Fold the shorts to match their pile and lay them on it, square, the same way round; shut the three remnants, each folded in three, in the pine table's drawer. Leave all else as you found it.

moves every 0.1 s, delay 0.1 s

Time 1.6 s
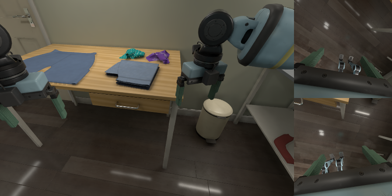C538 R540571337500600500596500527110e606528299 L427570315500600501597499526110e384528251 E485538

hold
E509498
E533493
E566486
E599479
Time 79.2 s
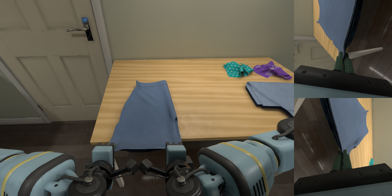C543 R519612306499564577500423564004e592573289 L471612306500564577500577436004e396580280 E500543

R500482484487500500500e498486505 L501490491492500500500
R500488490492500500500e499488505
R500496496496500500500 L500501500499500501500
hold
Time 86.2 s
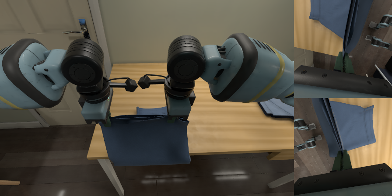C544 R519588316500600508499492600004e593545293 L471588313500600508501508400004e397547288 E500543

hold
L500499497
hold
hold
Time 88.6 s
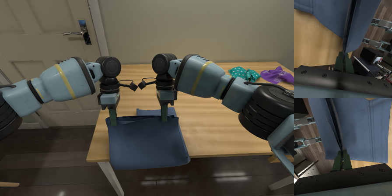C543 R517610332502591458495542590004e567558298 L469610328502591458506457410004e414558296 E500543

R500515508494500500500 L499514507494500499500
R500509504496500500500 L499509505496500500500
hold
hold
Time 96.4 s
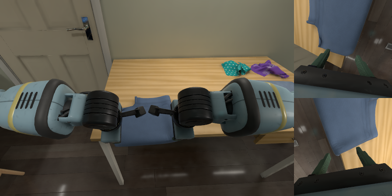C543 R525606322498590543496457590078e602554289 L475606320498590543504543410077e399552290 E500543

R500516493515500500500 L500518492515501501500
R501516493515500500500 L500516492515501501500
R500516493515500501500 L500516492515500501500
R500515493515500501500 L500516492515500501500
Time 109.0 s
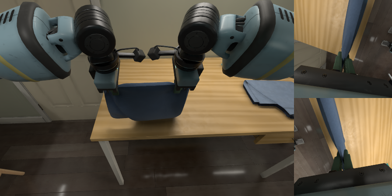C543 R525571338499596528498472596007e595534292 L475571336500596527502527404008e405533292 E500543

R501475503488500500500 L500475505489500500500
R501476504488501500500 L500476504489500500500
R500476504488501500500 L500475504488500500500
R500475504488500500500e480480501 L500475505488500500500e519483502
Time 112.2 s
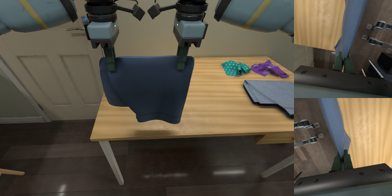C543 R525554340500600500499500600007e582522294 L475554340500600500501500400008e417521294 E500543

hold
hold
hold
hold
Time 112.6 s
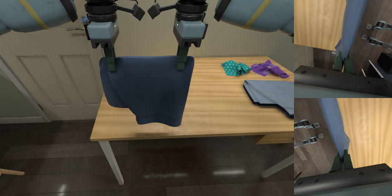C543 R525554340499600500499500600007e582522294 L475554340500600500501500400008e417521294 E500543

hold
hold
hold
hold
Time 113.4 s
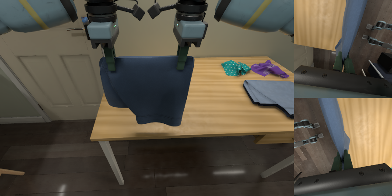C543 R525554340499600500499500600007e582522294 L475554340500600500501500400008e417521294 E500543

hold
hold
hold
hold
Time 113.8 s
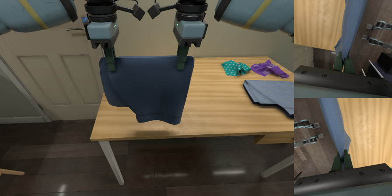C543 R525554340499600500499500600007e582522294 L475554340500600500501500400008e417521294 E500543

hold
hold
hold
hold
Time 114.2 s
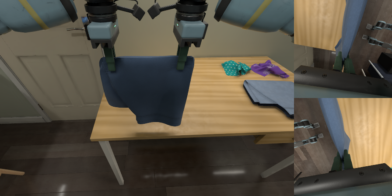C543 R525554340499600500499500600007e582522294 L475554340500600500501500400008e417521294 E500543

hold
hold
hold
hold
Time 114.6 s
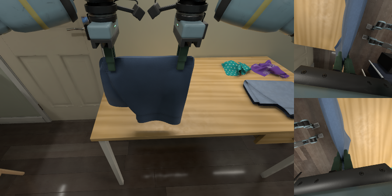C543 R525554340499600500499500600007e582522294 L475554340500600500501500400008e417521294 E500543

hold
hold
hold
hold
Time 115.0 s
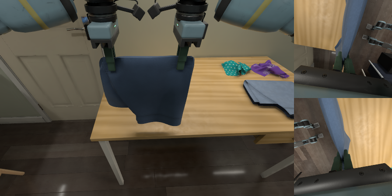C543 R525554340499600500499500600007e582522294 L475554340500600500501500400008e417521294 E500543

R500499488e508491495 L500500488e491493495
R501499475e516488492 L500500475e484489492
R501499469e519493492 L500499468
R501500469 L500499469
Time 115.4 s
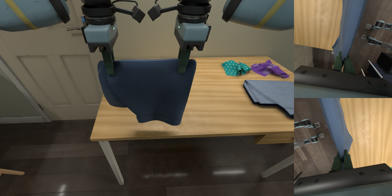C543 R525554334500600501499499600007e586520292 L475554333500600501501501400008e414519292 E500543

R500499470 L500500471
R500499471 L500500471
R501499471 L500500470
R501499470 L501499470
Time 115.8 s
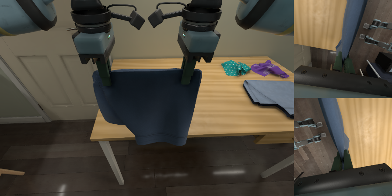C543 R525554319500600501499499600007e594519289 L475554319500600501501501400008e406519289 E500543

R501500470e510495494 L501499470e491495494
R500500470 L500500470
R500499470 L500500470
R500499470 L500499470
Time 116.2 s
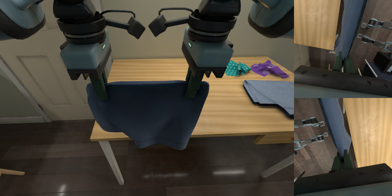C543 R525555307500600501499499600007e598518286 L476555306500600501501501400008e403517287 E500543

R501499471 L500499471
R501500470 L501500471
R500500470e504493495 L501500471e496494495
R500499471 L500499470e496492494
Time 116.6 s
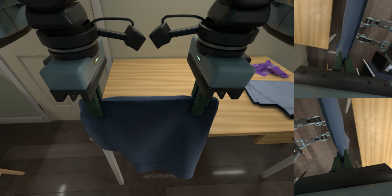C543 R525555294499600501499499600007e600516284 L476555293500600500501500400008e400515285 E500543

R500499471 L500499470e497493495
R500500470 L500500471e498494496
R500500470 L500499471
R500499473 L501499472
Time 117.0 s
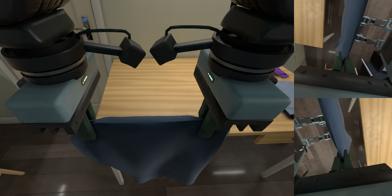C543 R525554283500600501499499600007e601514283 L476554282500600501501501400008e400513283 E500543

R500499483 L501500482
L500500494
R500500500
hold
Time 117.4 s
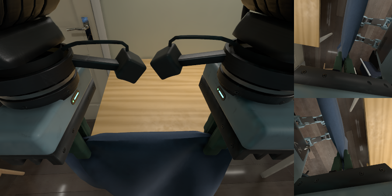C543 R525554277499600500499500600007e602512282 L476554276500600500501500400008e400511282 E500543

hold
hold
hold
B501499500
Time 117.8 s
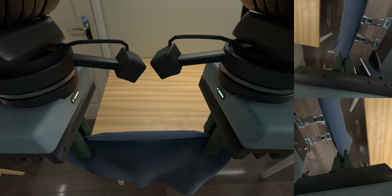C543 R525554277500600500499500600007e602513282 L476554276500600500501500400008e400512282 E500543

B502497500
R501500500 B502495500
B503493499
B504491499
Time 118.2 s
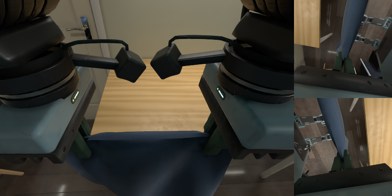C543 R525554277500600500499500600007e601513282 L476554276500600500501500400008e399512282 E500543

B505488499
B506486499
B507484499
B508482499
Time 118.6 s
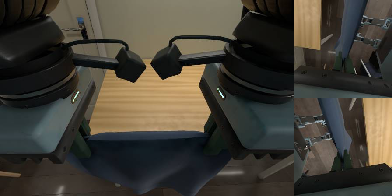C543 R525554277500600500499500600007e601513282 L476554276500600500501500400008e399512282 E500543

B509480498
B509478498
B510477498
B511475498
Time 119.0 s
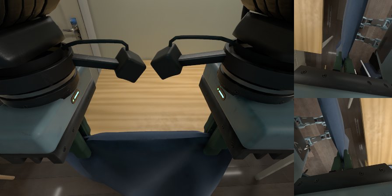C543 R525554277500600500499500600007e602513282 L476554276500600500501500400008e400512283 E500543

B512473498
B513471498
B513469498
B514468497
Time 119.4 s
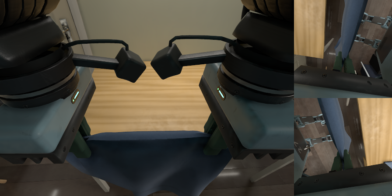C543 R525554277500600500499500600007e600513281 L476554276500600500501500400008e398512282 E500543

B514467497
B515466497
B515465497
B516463497
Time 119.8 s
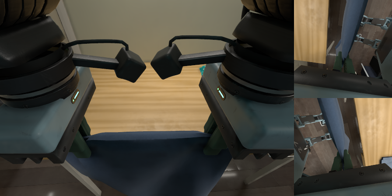C543 R525554277500600500499500600007e600513281 L476554276500600500501500400008e398512282 E500543

B517462497
B517461497
B517461497
B517461497
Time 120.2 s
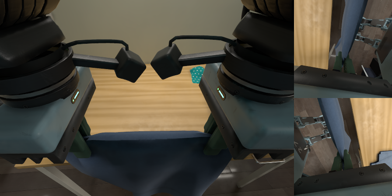C543 R525554277499600500499500600007e601513282 L476554276500600500501500400008e399511282 E500543

B518460497
B518459497
B518459497
B518459497
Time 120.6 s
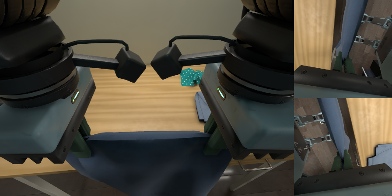C543 R525554277500600500499500600007e599513281 L476554276500600500501500400008e397511281 E500543

B518458496
B518459496
B518459497
B517460497
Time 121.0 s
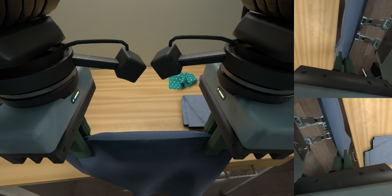C543 R525554277499600500499500600007e601513282 L476554276500600500501500400008e399511282 E500543

B517460497
B517460497
B517461497
B517462497
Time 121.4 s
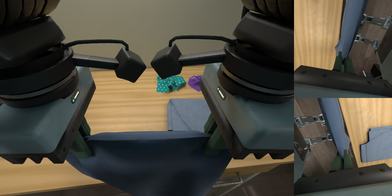C543 R525554277500600500499500600007e599513281 L476554276500600500501500400008e397512282 E500543

B516463497
B515464497
B515465497
B515466497
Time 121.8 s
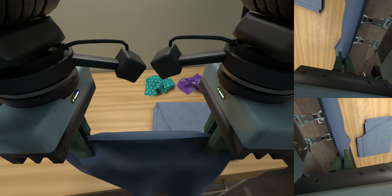C543 R525554277500600500499500600007e600513281 L476554276500600500501500400008e398511282 E500543

B514468498
B514469498
B513470498
B512472497
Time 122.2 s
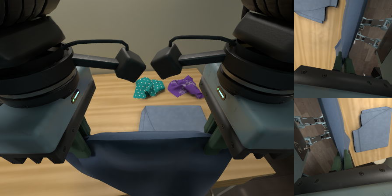C543 R525554277500600500499500600007e602513282 L476554276500600500501500400008e400512282 E500543

B511474498
B511475498
B510477498
B509479498
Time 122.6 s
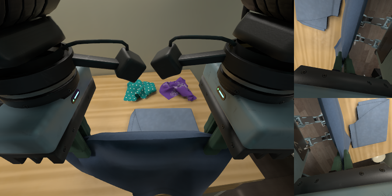C543 R525554277500600500499500600007e600513282 L476554276500600500501500400008e398512282 E500543

B508481499
B508483499
B507486499
B505488499
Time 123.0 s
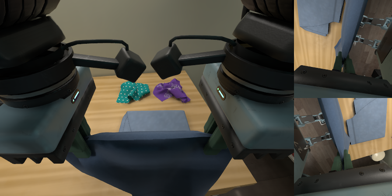C543 R525554277499600500499500600007e601513282 L476554276500600500501500400008e399512282 E500543

B504489499
B504491499
B503494499
B502496500
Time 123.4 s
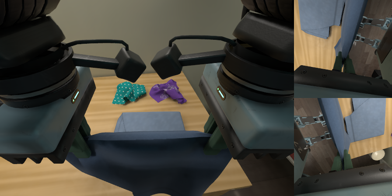C543 R525554277499600500499500600007e601513282 L476554276500600500501500400007e399512282 E500543

hold
hold
hold
hold
